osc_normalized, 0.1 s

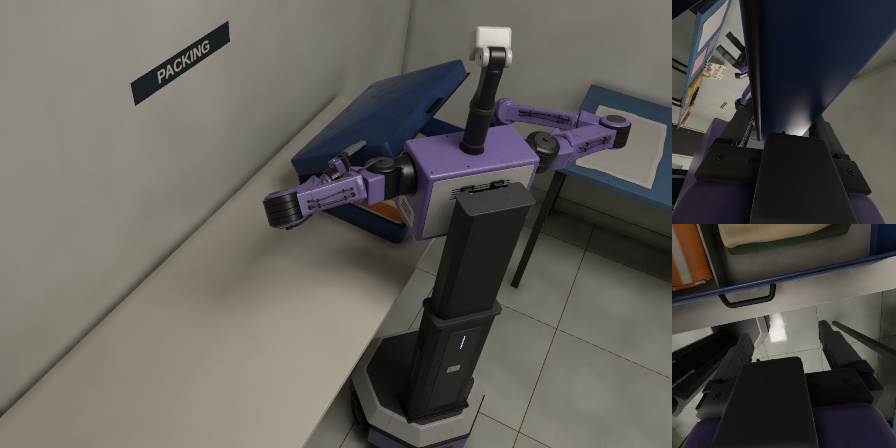R 395 -276 192, 19 18 -97, 67 -75 -1, 94. L 332 185 315, 34 -91 24, 41 37 83, 75. Base. Camera -1096 804 1535, 67 -25 -70, -30 -95 5

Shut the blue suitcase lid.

[0.000, 0.000, 0.000, 0.000, 0.000, 0.000, -1.00, -0.039, -0.034, -0.077, 0.046, -0.048, -0.004, -0.56, 0.000, 0.000, 0.000]
